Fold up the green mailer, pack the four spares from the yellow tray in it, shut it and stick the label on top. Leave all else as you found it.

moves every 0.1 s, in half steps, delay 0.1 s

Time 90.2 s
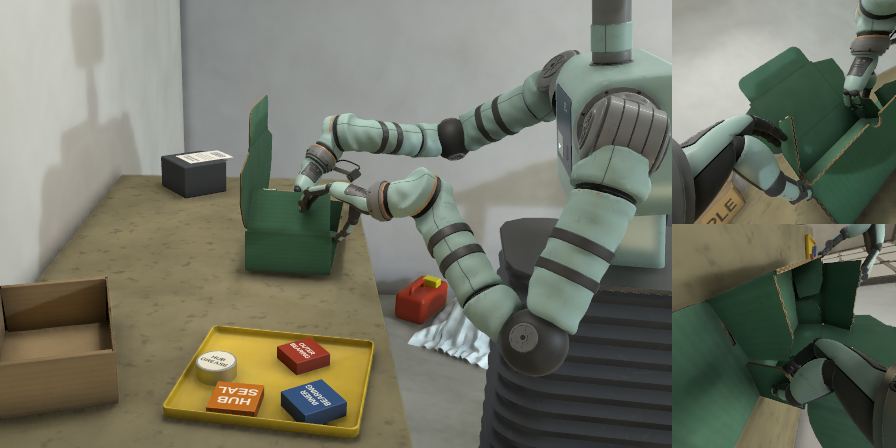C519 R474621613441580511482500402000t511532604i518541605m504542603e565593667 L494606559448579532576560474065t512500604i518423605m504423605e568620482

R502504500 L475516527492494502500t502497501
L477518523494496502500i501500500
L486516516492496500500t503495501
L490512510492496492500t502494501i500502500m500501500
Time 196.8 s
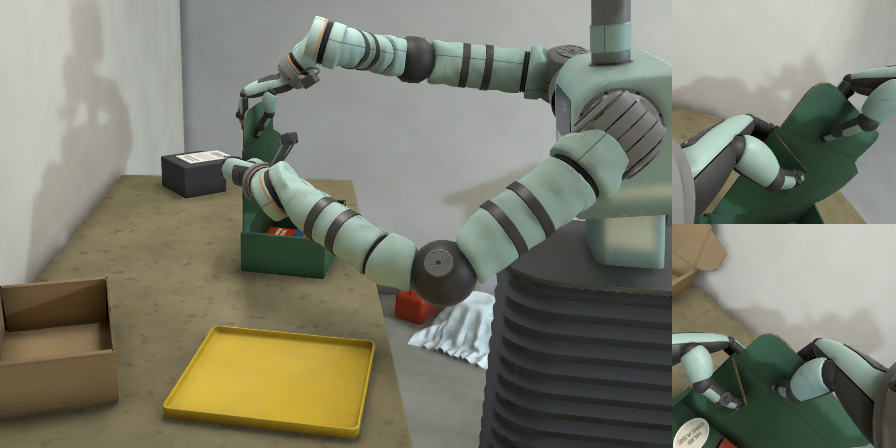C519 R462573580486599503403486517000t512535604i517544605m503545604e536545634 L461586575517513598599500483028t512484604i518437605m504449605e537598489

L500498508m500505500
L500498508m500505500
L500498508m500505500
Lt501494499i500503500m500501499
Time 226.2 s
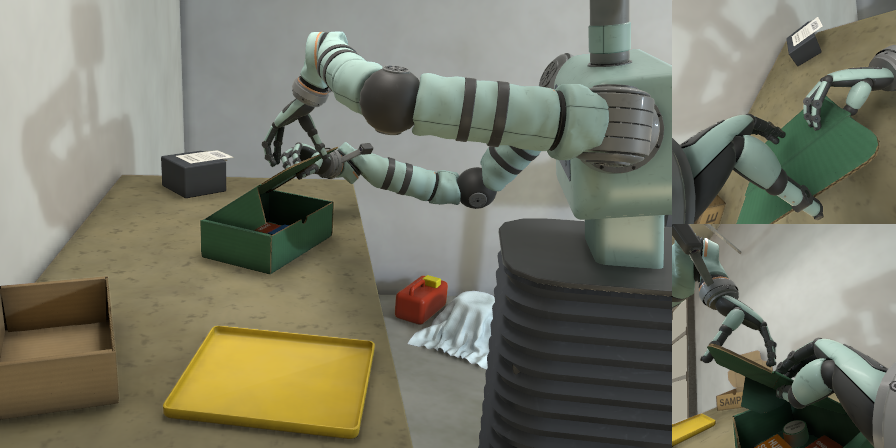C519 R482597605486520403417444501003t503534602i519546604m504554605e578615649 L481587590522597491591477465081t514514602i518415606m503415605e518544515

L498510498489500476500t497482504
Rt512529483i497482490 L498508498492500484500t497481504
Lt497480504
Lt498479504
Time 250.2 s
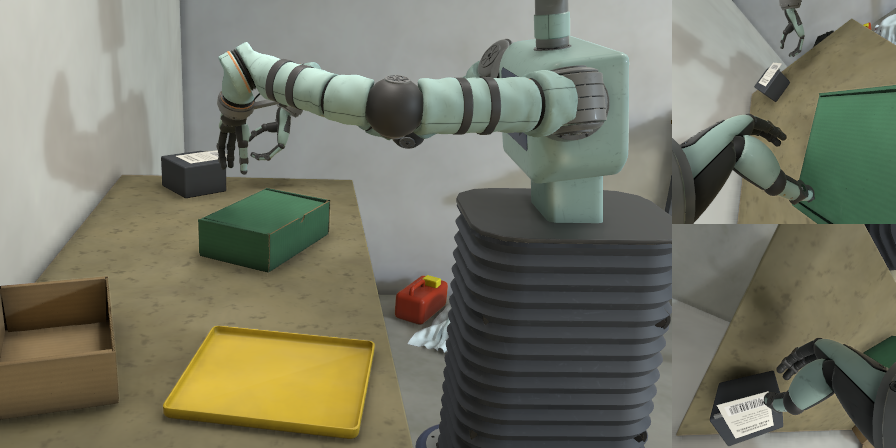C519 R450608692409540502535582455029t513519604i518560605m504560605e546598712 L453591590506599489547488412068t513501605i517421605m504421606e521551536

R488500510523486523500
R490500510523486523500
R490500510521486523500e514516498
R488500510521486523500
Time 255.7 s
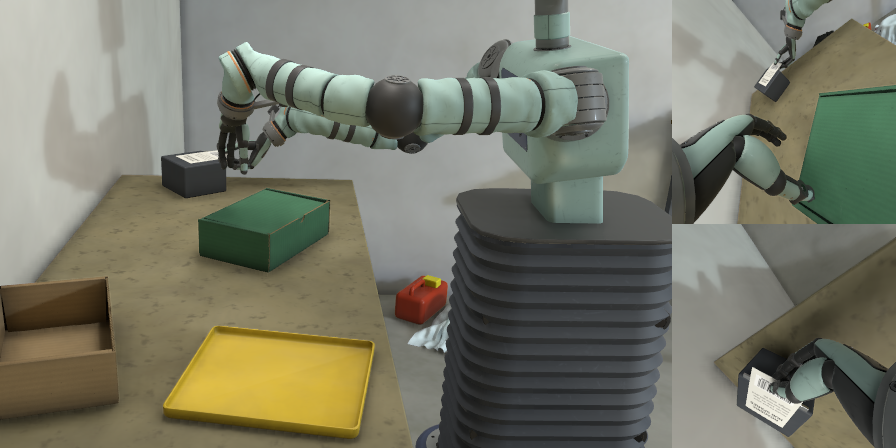C519 R433614694402500482500600500000t513533604i518543604m503542606e547601711 L453591590506599489547488412068t513501605i517421605m504421606e521551536

R508484502
R514472508
R520460509
R526454503500498500500
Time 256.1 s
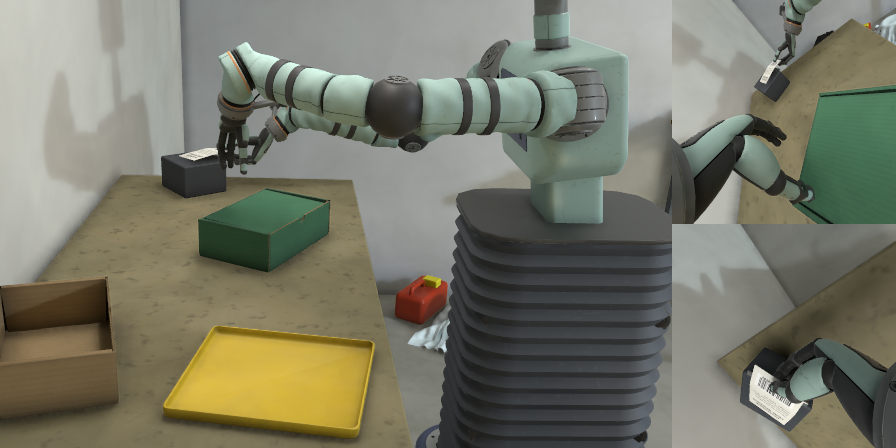C519 R434610696402500483500600500000t513534604i518544604m503542605e548600713 L453591591506599489547488412068t513501605i517421605m504421606e521551536

R534458493500496500500
R539472469500492500500
R542484445500488498500
R544500423502486498500e512520488
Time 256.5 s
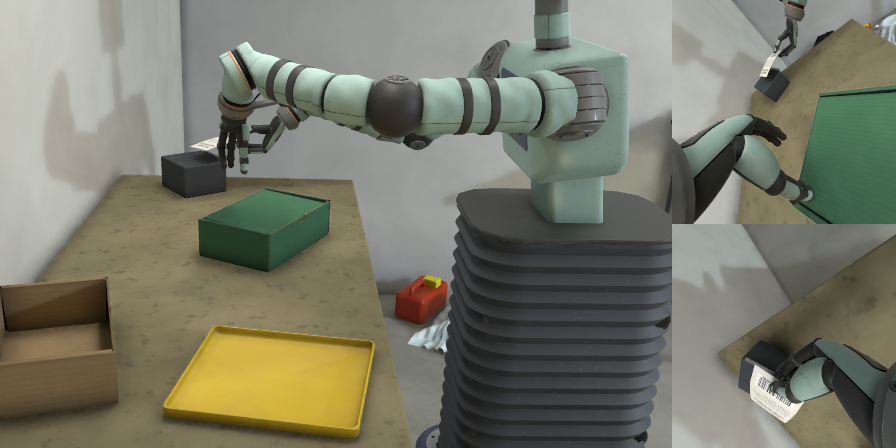C519 R442603691402500478500600500000t513534604i518544604m503542605e551600717 L453591591506599489547488412068t513501605i517421605m504421606e521551536

R543508409502484498500e507526478
R543508403502482496500t500507498i499497499e501520476
R539504403502480492500e491512474
R535498403502480490500e481504473
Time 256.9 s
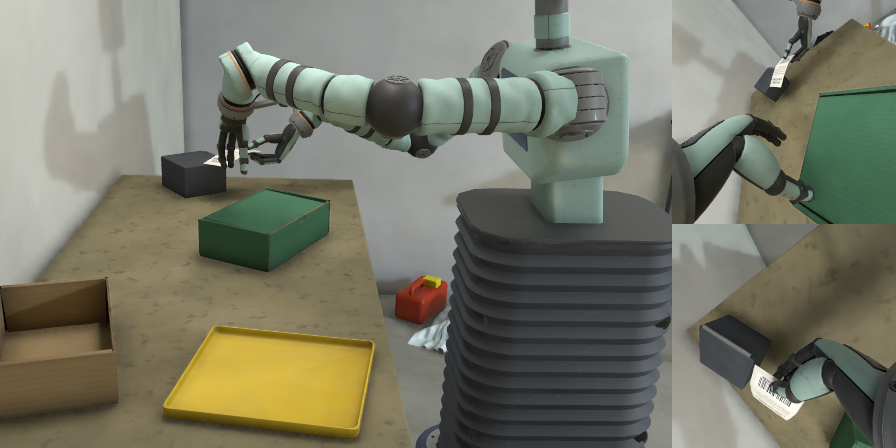C519 R451605671406504467503600502000t513534604i518544605m503542605e554604714 L453591590506599489547488412068t513501605i517421605m504421606e521551536

R533492401500482490500e475502469
R537488401500484494500e477504465
R539482403500486498500e481508463
R543480405498488502500e487512460
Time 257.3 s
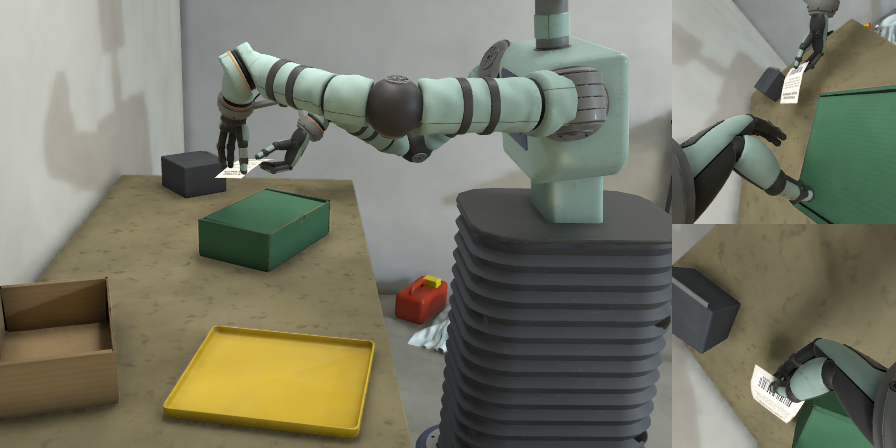C519 R459604649411509455509600503000t513534604i517545605m503542605e550605707 L453591590506599489547488412068t513501605i517421605m504421606e521551536

R547480405496488506500e491516458
R547478407496488508500e493516454
R547478409496488508500e493514450
R544480415496490506500t499506498e493510452
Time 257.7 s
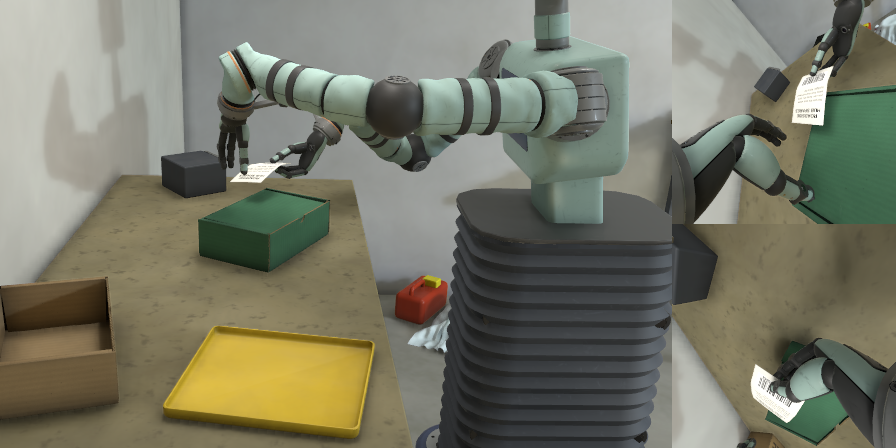C519 R469600628415504448504600502000t513534604i517545605m503542605e548609698 L453591590506599489547488412068t513501605i517421605m504421606e521551536

R538484425498492506500e493508456
R528486445498494504500
R519490465498496502500
R510494484
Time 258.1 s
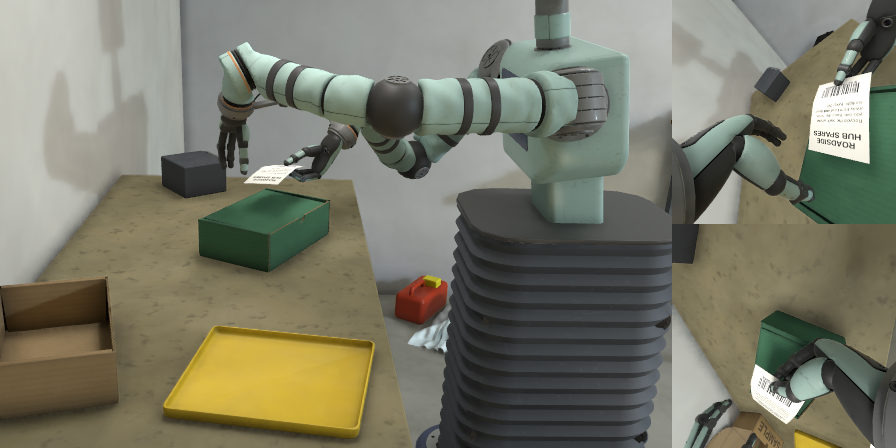C519 R476597614418500443500600500000t513534604i517545605m503542605e546611689 L453591590506599489547488412068t513501605i517421605m504421606e521551536

hold
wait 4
R502498502
hold
hold
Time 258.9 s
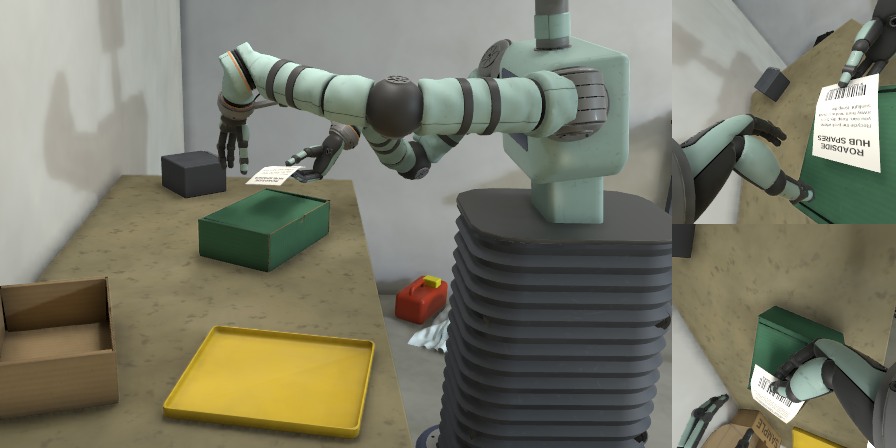C519 R477597613418500443500600500000t513534604i517545605m503542605e546611687 L453591590506599489547488412068t513501605i517421605m504421606e521551536

hold
R498500494502500500500 L510500492500502500500
R496502486506500498500 L515504480500506500500
R491506476510500496500 L523512463500510500500
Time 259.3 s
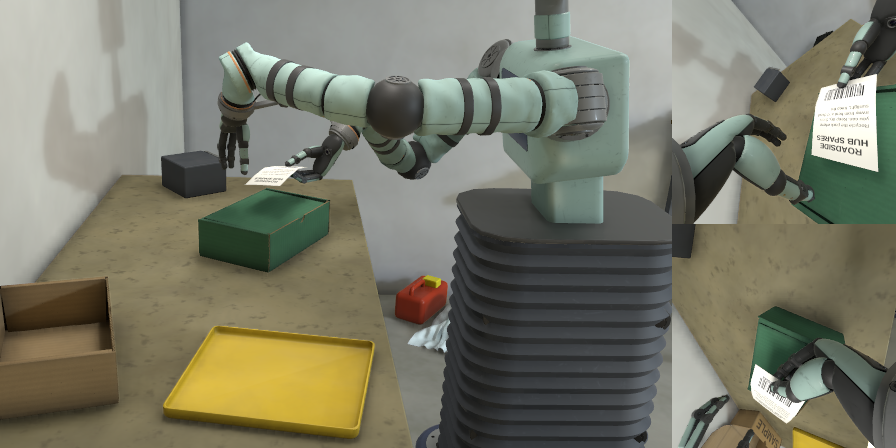C519 R476598612418501443500600500000t513534604i517545605m503542605e546611687 L453592590506599489546488412068t513501605i517421605m504421606e521551535

R487512470514498494500 L533518451500512500500
R487514470518498491500 L540522445500514500500
R491516476522500489500 L540528447500516500500
R496514486524502487500e481484463 L535534463500514500500
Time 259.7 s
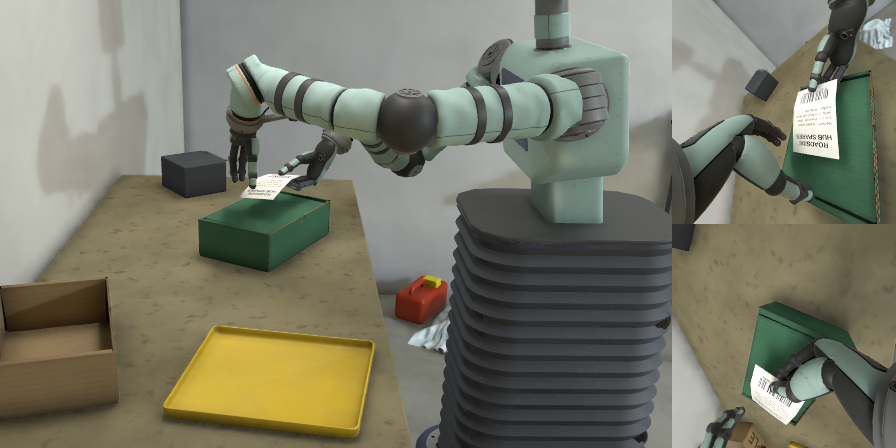C519 R473602606419512443506599513000t513534604i517545605m503542605e540606679 L460597578504599489537488408068t513501605i517421605m504421606e527556521

R498510494522500489500 L529538481500510498500
R500506498514500492500 L520538497
R502504500508500494500e484484498 L512536508
R502500502504500498500 L506528508
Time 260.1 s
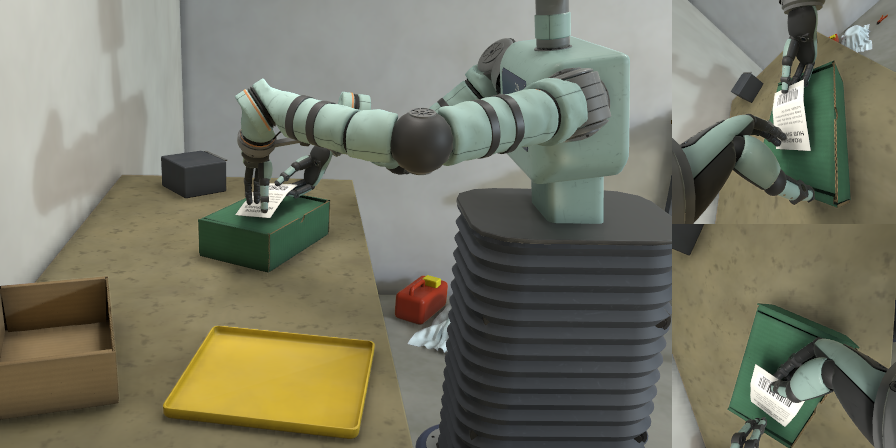C519 R473605604420525446513596526000t513534604i517545605m503542605e538604675 L465605574504599489531488406068t513501605i517421605m504421606e530560517

R502498504502500500500 L504520504
L504512502
L504506502
L502504500
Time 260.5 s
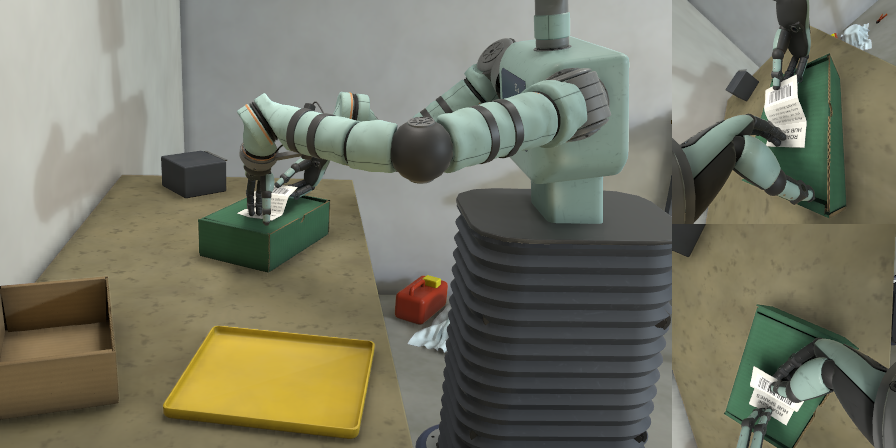C519 R473605604420527446514595528000t513534604i517544604m503543606e536603676 L466610575504599489531488406068t513501605i517421605m504421605e530563518

L502504500
Rt499506498m501495497
hold
Rt500504499m500496498
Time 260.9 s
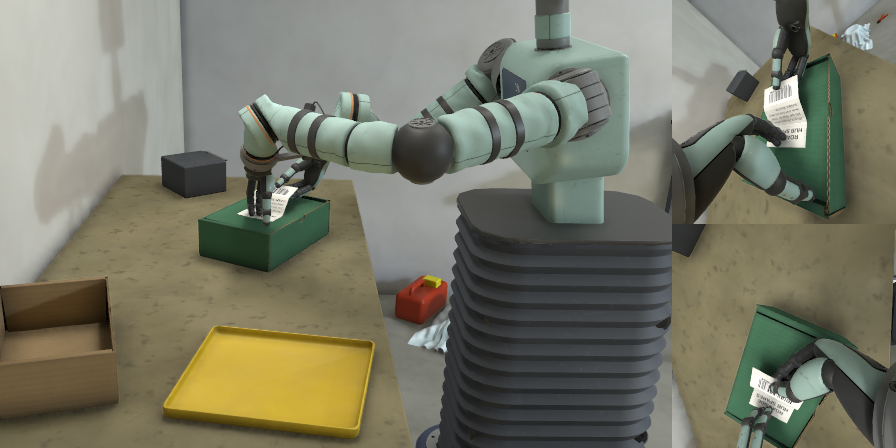C519 R473605604420527446514595528000t512534604i517544604m503543606e536603676 L466610575504599489531489406068t513501605i517421605m504421605e530563518

Rt500501500i500499500m500499500
Rt500499500i500501500m500501500 Li501500500m499499501
Ri500502500m500502500
Rt500499500i500503500m500502500
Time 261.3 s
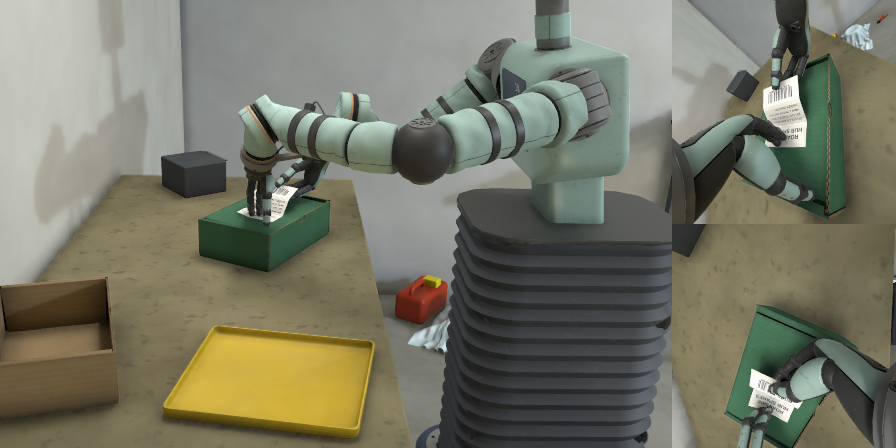C519 R473605604420527446514595528000t512533605i517544605m503543606e536603676 L466610576504599489531489406068t513501605i518421605m504421605e530563517

Rt500498500i500503500m500503500
Rt500494500i500506501m500507500
Rt500489500i500512501m500514500
Rm500514499 Li499500500m500499501
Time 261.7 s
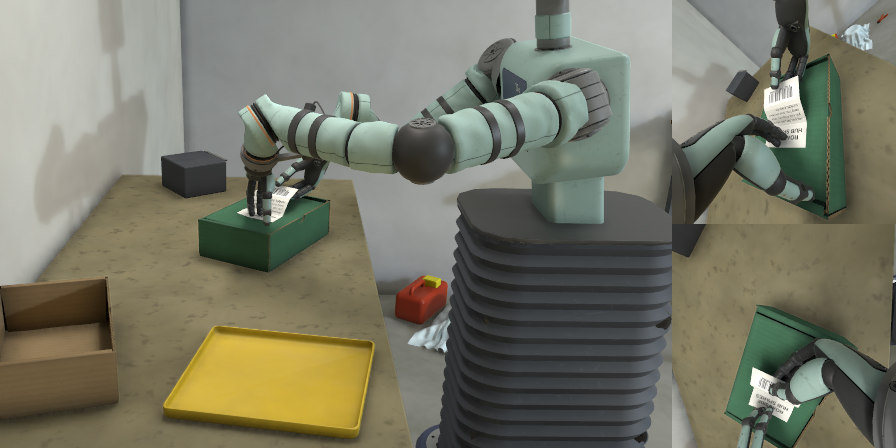C519 R473605604420527446514595528005t512530605i517548605m503547606e536603676 L466610576504599489531489406068t513501605i518421605m503421605e530563518

Rm500513499
Ri501504500m500508499
R502500502
hold
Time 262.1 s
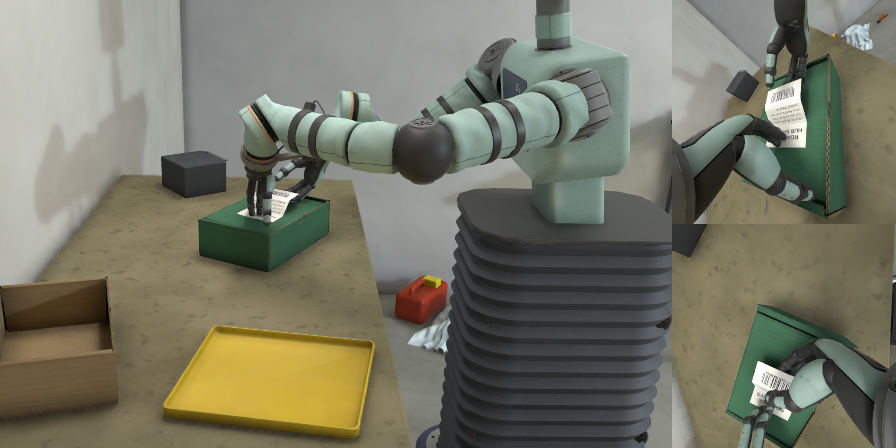C519 R473604604420527446514595528024t512521605i517558605m503557604e536603675 L466610575503599490531489406068t513501605i517421605m503421605e530563518

Rm500506501
R502500502i500498500 Lm501499500
R502498502
R502496504m500506501
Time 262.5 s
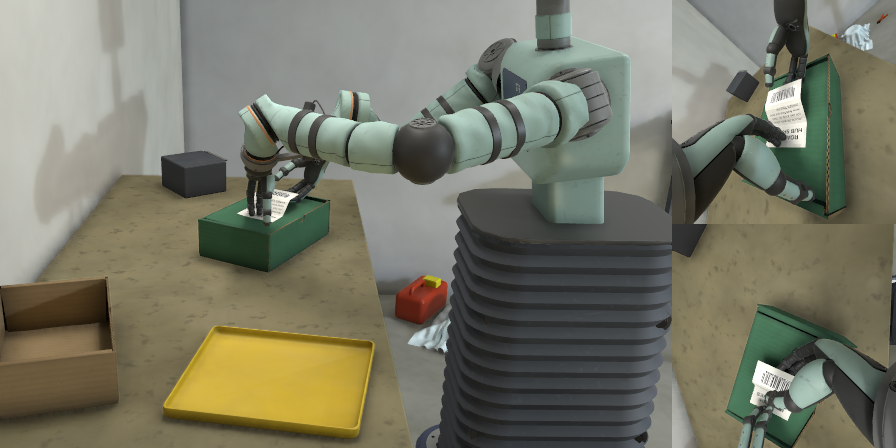C519 R473604604420527446514595528025t512521605i518560605m504558604e536603675 L466610575503599490531489406068t513501605i517421605m503421605e530563518

R502494504m500505501
R502492504m500503501
R502492504m500501501
R504492504m500496500
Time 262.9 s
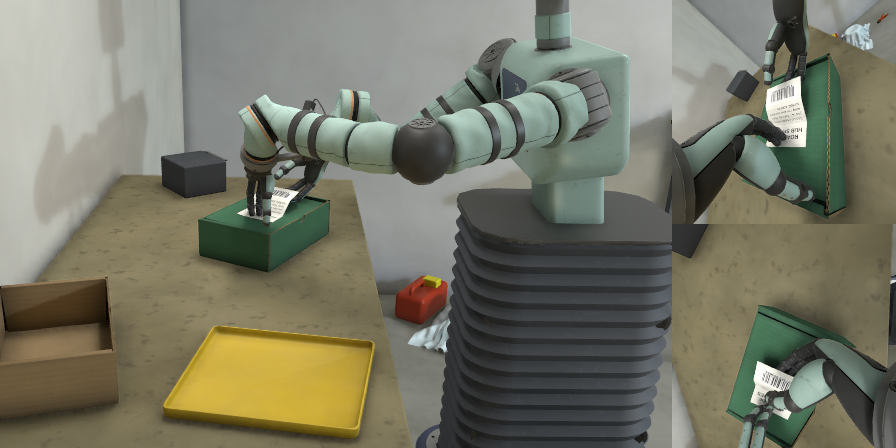C519 R473604604420527446514595528027t512521605i518558605m504563605e536602675 L466610575504599489531489406068t513501605i517421605m504421605e530563518

R504492506i499500500m500495500
R504494508 Lm500498501
R506496510m500497500
R506496510i500499500m500497499
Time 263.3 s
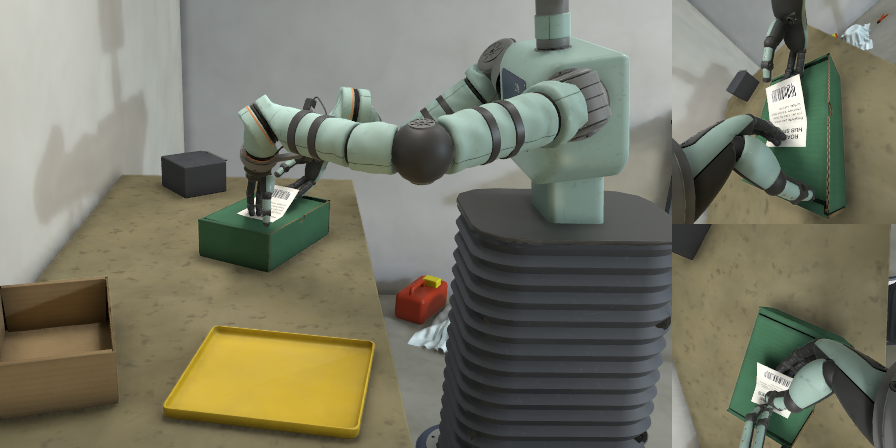C519 R473603605420527446514595528026t512521605i517559606m503560606e536603676 L466610575504599490531489406068t513501605i517421605m504420605e530563517

R506496510m500496498
R506496510i501499500 Lm499499501
R506496510
R506496512m500496498
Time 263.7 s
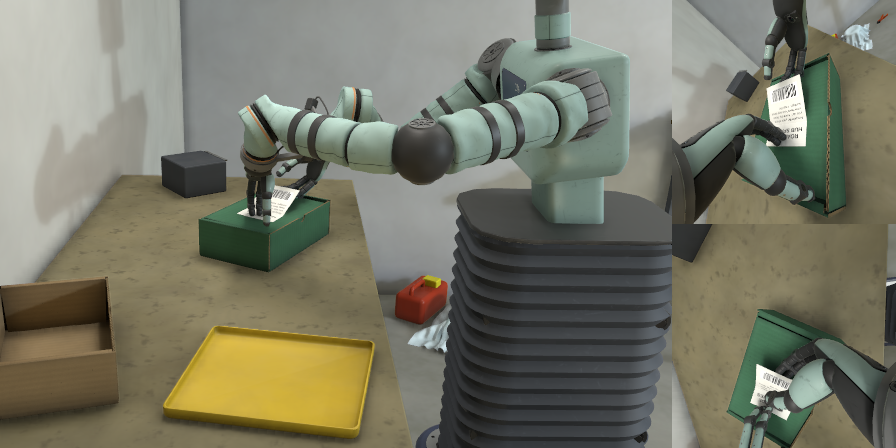C519 R474603606420527446514595527025t512521605i517558606m503560606e536603677 L466610575504599490531489406068t513501605i517421605m504420605e530563517

R506496512
R504498510m501496498 Lm499500501
R504498508 Lm499500501
R504498506
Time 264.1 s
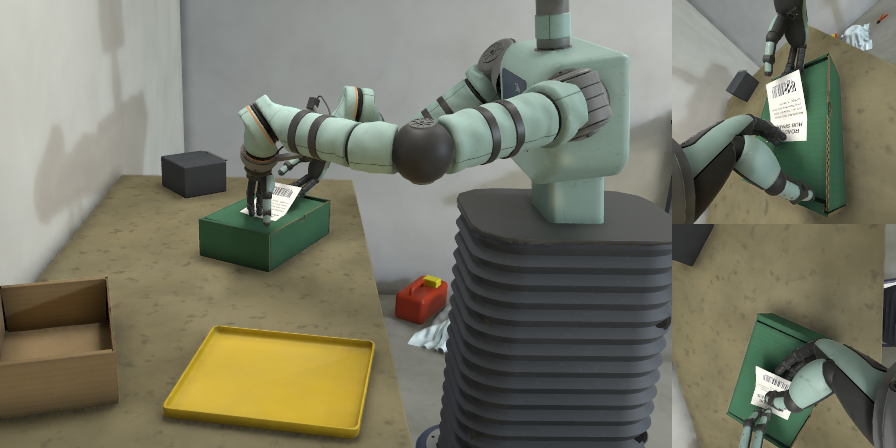C519 R475603608420527446514595527023t512521605i518558606m504556604e537603679 L466610576504599489531489406068t513501605i517420605m503420605e530563518

Rm500500499
R502496502m500502501
hold
Lm500500501
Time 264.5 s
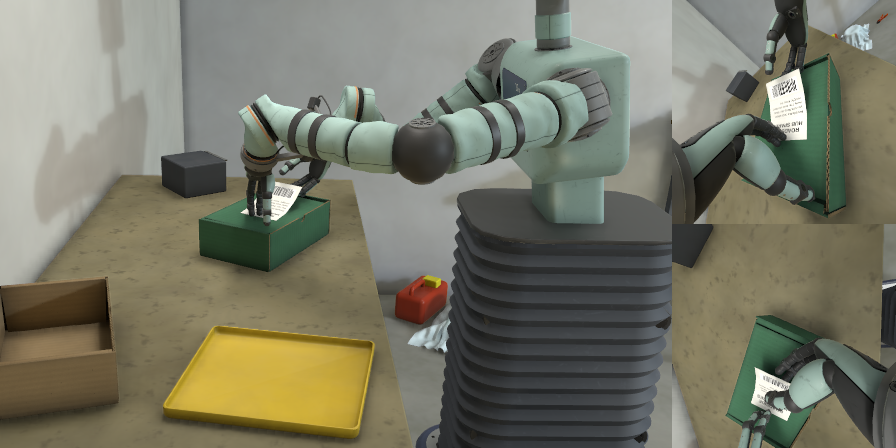C519 R475603609420527446514595528023t512521605i518558606m504556604e537604679 L466610576504599489531489406068t513501605i517421605m503421606e530563518

Rm500501501
R502498502t501498500i500502500m500503501
R504498506t501492500i500508500m500508500
R506496512t500487500i500513500m500513500
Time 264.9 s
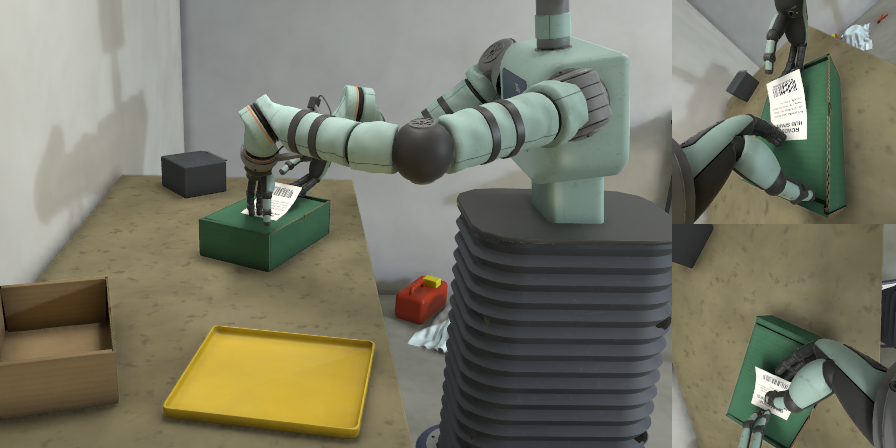C519 R475603609420527446514595528025t512520605i518558606m504558605e537604679 L466610576504599489531489406068t513501605i517421605m503421606e530563518

R511490520t500484500i500516500m500517500
R515484528t500485500i500514500m500515500 L502502500m500499500
R519476535 L506496500
R523468543e507502524 L510490502
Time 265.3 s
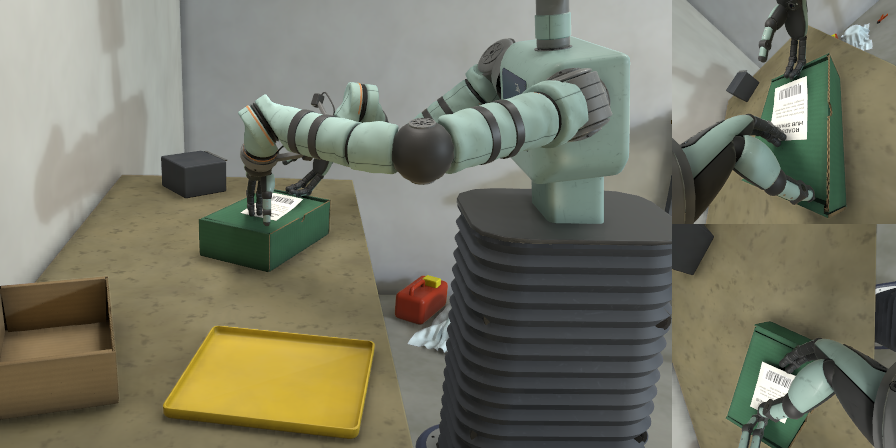C519 R477601613420527446514595527058t513504605i518575606m504575606e538604682 L466610576504599489531489406068t513501605i517421605m503421606e530563518

R525456547e503496522 L510484506m501500500
R525448547 L510484508
R523448541 L512492516
R519454535 L513502522
